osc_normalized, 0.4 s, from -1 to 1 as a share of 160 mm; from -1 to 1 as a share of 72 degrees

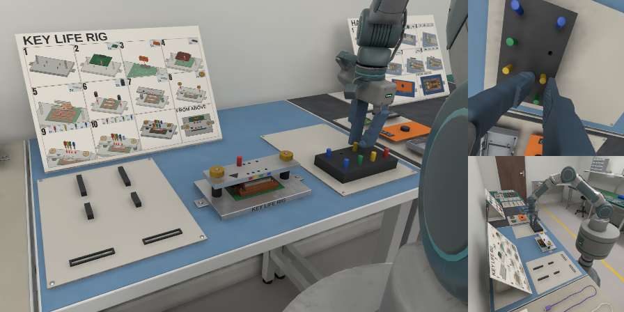R 638 -187 47, 0 0 -100, 93 36 1, 20. Base. Camera -105 198 396, 88 -11 -45, -12 -99 2

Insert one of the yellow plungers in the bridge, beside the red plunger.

[-0.012, -0.005, -0.039, 0.000, 0.000, 0.000, 0.56, 0.000, 0.000, 0.000]
